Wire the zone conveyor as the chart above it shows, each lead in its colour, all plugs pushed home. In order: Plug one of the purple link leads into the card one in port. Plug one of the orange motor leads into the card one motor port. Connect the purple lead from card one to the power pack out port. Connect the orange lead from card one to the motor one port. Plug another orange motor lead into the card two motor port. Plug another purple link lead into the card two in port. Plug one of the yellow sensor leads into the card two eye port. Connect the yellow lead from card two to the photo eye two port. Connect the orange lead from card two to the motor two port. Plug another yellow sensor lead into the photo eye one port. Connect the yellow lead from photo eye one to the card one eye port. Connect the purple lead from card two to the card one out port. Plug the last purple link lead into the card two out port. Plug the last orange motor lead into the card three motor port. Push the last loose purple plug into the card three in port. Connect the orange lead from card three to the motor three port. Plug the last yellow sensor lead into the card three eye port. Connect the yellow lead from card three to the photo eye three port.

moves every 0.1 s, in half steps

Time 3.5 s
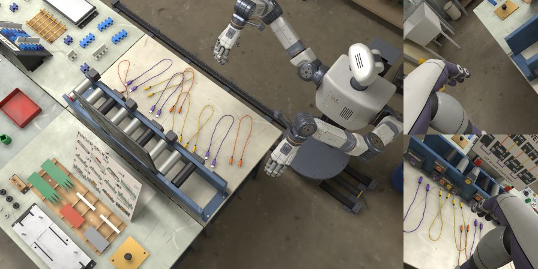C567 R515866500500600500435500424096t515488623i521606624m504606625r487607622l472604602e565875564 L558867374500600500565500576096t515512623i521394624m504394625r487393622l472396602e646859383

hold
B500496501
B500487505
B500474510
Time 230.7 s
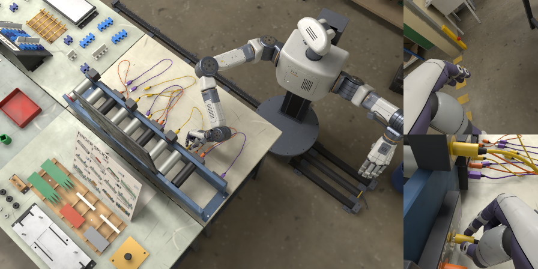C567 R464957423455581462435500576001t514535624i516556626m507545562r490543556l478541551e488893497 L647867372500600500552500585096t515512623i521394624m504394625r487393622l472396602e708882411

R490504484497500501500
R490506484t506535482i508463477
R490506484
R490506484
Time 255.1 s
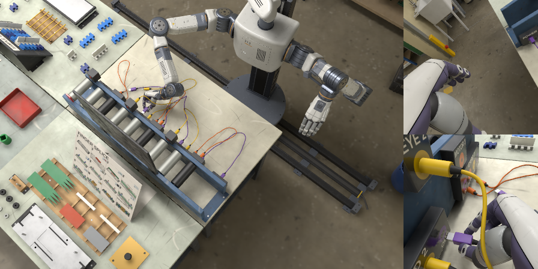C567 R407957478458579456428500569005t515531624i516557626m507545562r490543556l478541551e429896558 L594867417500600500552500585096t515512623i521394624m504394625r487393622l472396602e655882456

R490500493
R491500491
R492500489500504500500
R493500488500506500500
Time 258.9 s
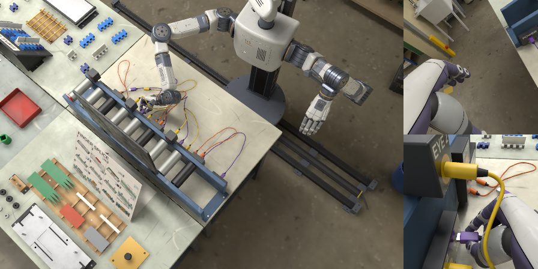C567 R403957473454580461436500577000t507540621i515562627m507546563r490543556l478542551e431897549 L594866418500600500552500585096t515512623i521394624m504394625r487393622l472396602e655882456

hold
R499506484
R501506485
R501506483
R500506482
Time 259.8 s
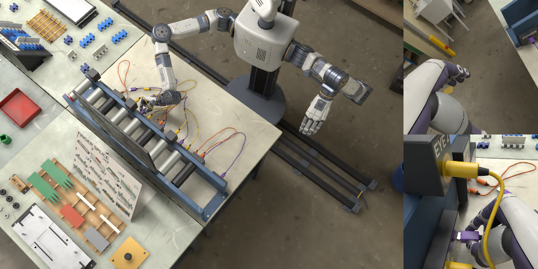C567 R403957473454580461436500577000t507541621i515563627m507545562r490543556l478542551e431897548 L594866418500600500552500585096t515512623i521394624m504394625r487393622l472396602e655882456

R496504480497498501500
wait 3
R498504481
hold
R496504480
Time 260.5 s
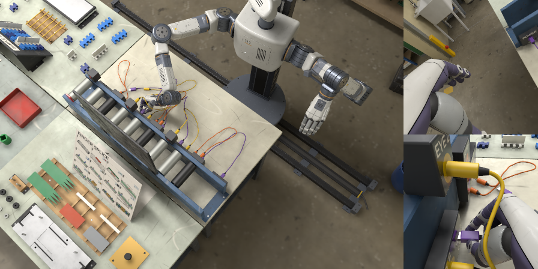C567 R403957472453579461436500577000t507542621i515564627m507545562r490543556l478542551e432897548 L594866418500600500552500585096t515512623i521394624m504394625r487393622l472396602e655882456

hold
R496506480
hold
hold
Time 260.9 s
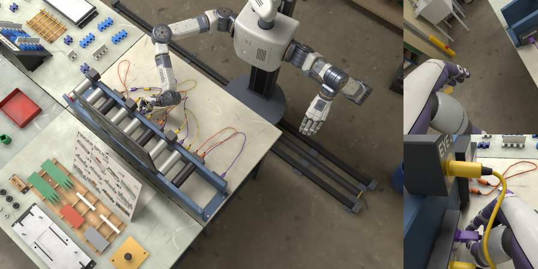C567 R403957472453579461436500577000t507541621i515564627m507545562r490543556l478542551e432897548 L594866418500600500552500585096t515512623i521394624m504394625r487393622l472396602e655882456

hold
R499502493500500500500t511525488i508459480m500499501r500500501l500500501
R500500500t509509497i504475490m500500502r500499504
R498500499500500500500t507491502i501497497m500497507r500498508l501498505
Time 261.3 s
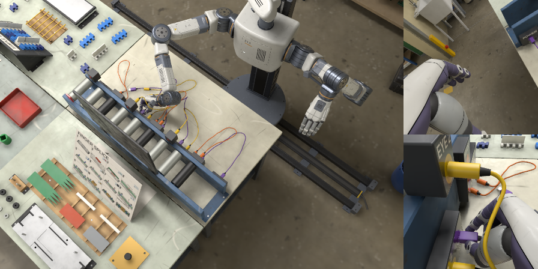C567 R403956472453579461437500577000t508539622i515563627m507545563r490542557l478542551e432897548 L594867417500600500552500585096t515512623i521394624m504394625r487393622l472396602e655882456

R501498498t507486503i500505499m500499510r500499505l501498508
R504490500t506487502i500508499
R507480508t503489502i500507500r500500502
R502472529500498500500t502493501i500503500m499500502
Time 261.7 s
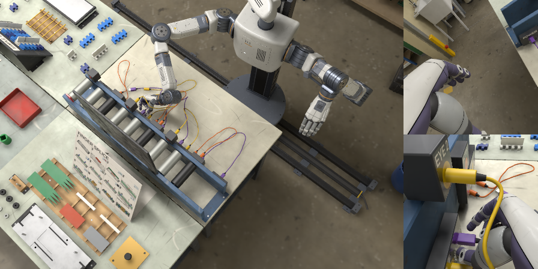C567 R404954473453579461436500577019t516523625i515569625m507544573r490541563l478539559e431896549 L594867417500600500552500585096t515512623i521394624m504394625r487393622l472396602e655882456

R494470550500496500500t501496500i499500500
R479484572500496500500t500499499r500500502
R463504584501496498500t500501499i500499500
R448516577t499502500r500499501
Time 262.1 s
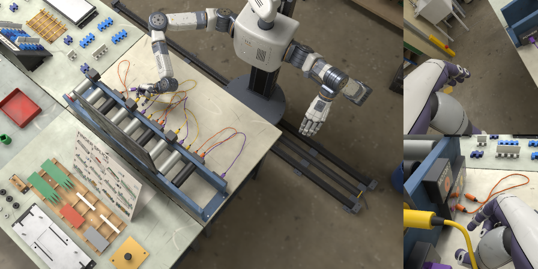C567 R398952489455579460434500575020t517522624i515569625m506543574r490541565l478540559e427895565 L594867417500600500552500585096t515512623i521394624m504394625r487393622l472396602e655882456

R441520565t499503500r500499501e491506566
R435520549502506501500t499503500
R435522540502510501500
R435528531500508500500
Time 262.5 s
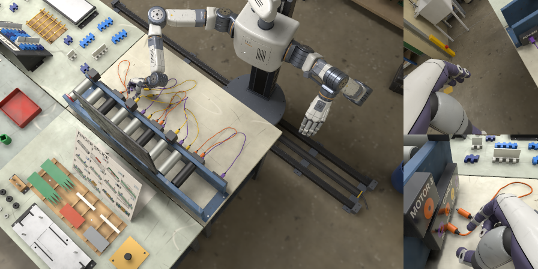C567 R384956499453580462437500578017t516524624i515569625m506543574r490540566l478540559e426897575 L594867417500600500552500585096t515512623i521394624m504394625r487393622l472396602e655882456

R441532523500506500500
R459530512500504500500
R480524500
R493512497
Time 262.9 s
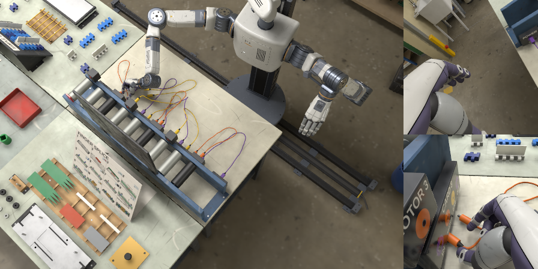C567 R377962501452580463439500579016t516525624i515569625m506543574r490540566l478540559e425899576 L593867417500600500552500585096t515512623i521394624m504394625r487393622l472396602e655882456

hold
hold
hold
R495504497500496500500
R490508493500490500500
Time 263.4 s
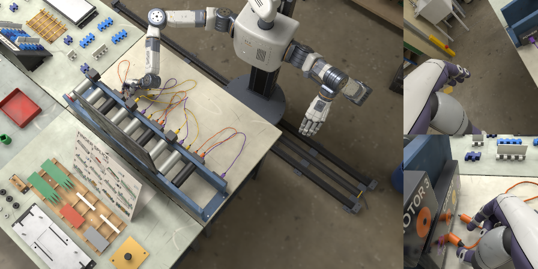C567 R376962501453580462438500578016t516525624i515569625m506543574r490540566l478540559e425900576 L594867417500600500552500585096t515512623i521394624m504394625r487393622l472396602e655882456

R485514491500484500500
R481518489500480500500
R484522492499486502500
R492522494
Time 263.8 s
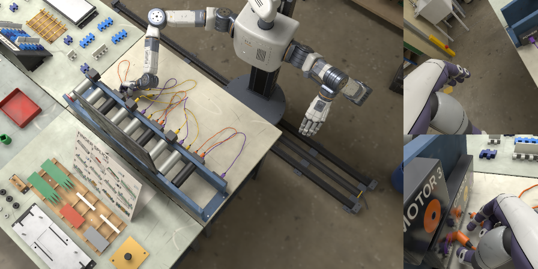C567 R373966499457580457429500571016t516525624i515569625m506543574r490540566l478540559e425901577 L594867417500600500552500585096t515512623i521394624m504394625r487393622l472396602e655882456

R497512496500498500500
R501504498
Rl500499501
Rt499501500
Rt499504500i500495500
